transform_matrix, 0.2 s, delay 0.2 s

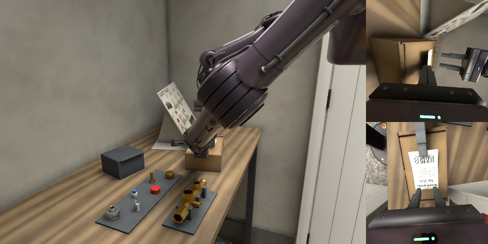R 546 -227 960, -5 13 -99, 95 31 -1, 30. L 513 -130 933, 29 -88 -37, 11 -36 93, 0. Base. Camera 142 680 1276, 48 -83 -28, -87 -49 -2
right matrix: -0.301 0.952 -0.048 0.546 0.944 0.305 0.126 -0.227 0.135 -0.007 -0.991 0.960; gripper: 0.030
left matrix: 0.951 0.112 0.289 0.513 0.310 -0.356 -0.882 -0.130 0.004 0.928 -0.373 0.933; gripper: 0.000
base: 0.000 0.000 0.000

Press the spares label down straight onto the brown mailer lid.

right matrix: -0.310 0.950 -0.042 0.543 0.942 0.313 0.122 -0.217 0.129 -0.002 -0.992 0.924
left matrix: 0.950 0.113 0.290 0.513 0.311 -0.356 -0.881 -0.130 0.004 0.928 -0.374 0.933
